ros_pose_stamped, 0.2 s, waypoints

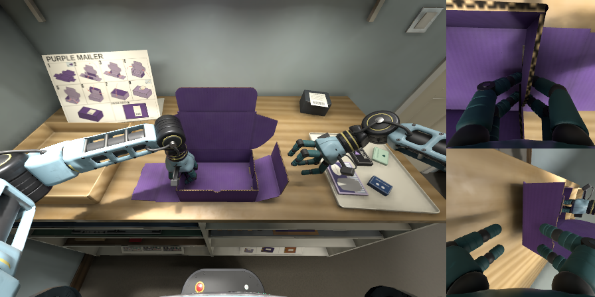R 429 -229 91, -1 73 -68, -1 68 73, 52, tips 19 -34 117, 19 34 117, -19 34 117, -19 -34 117. L 429 130 18, 5 0 -100, -2 100 0, 0, tips 19 9 130, 19 -3 129, -19 -5 130, -19 7 130. Base. Head 0 49. Camera 131 -1 509, 66 0 -75, 0 -100 0
right_pose: {position: {x: 0.4290, y: -0.2294, z: 0.0913}, orientation: {x: 0.009, y: -0.918, z: -0.398, w: 0.004}}
right_gripper: {position: 0.0523}
right_thumb: {thumb_x: 0.0186, thumb_y: -0.0342, thumb_z: 0.1171}
right_index: {index_x: 0.0186, index_y: 0.0343, index_z: 0.1172}
right_middle: {middle_x: -0.0186, middle_y: 0.0339, middle_z: 0.1169}
right_ring: {ring_x: -0.0186, ring_y: -0.0341, ring_z: 0.1170}
left_pose: {position: {x: 0.4289, y: 0.1295, z: 0.0185}, orientation: {x: -0.008, y: 1.000, z: 0.001, w: 0.023}}
left_gripper: {position: 0.0000}
left_thumb: {thumb_x: 0.0188, thumb_y: 0.0090, thumb_z: 0.1298}
left_index: {index_x: 0.0186, index_y: -0.0030, index_z: 0.1287}
left_middle: {middle_x: -0.0186, middle_y: -0.0052, middle_z: 0.1299}
left_ring: {ring_x: -0.0186, ring_y: 0.0070, ring_z: 0.1304}
base: {forward: 0.0000, left: 0.0000, turn_left: 0.000}
head: {pan: 0.000, tilt: 0.849}

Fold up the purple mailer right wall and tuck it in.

right_pose: {position: {x: 0.4292, y: -0.2311, z: 0.0707}, orientation: {x: 0.004, y: -0.911, z: -0.413, w: 0.001}}
right_gripper: {position: 0.0520}
right_thumb: {thumb_x: 0.0186, thumb_y: -0.0343, thumb_z: 0.1169}
right_index: {index_x: 0.0186, index_y: 0.0344, index_z: 0.1168}
right_middle: {middle_x: -0.0186, middle_y: 0.0344, middle_z: 0.1168}
right_ring: {ring_x: -0.0186, ring_y: -0.0345, ring_z: 0.1170}
left_pose: {position: {x: 0.4291, y: 0.1297, z: 0.0168}, orientation: {x: -0.008, y: 1.000, z: 0.000, w: 0.024}}
left_thumb: {thumb_x: 0.0189, thumb_y: -0.0188, thumb_z: 0.1127}
left_index: {index_x: 0.0186, index_y: 0.0316, index_z: 0.1000}
left_middle: {middle_x: -0.0186, middle_y: 0.0322, middle_z: 0.0998}
left_ring: {ring_x: -0.0186, ring_y: -0.0323, ring_z: 0.0990}
head: {pan: -0.002, tilt: 0.847}
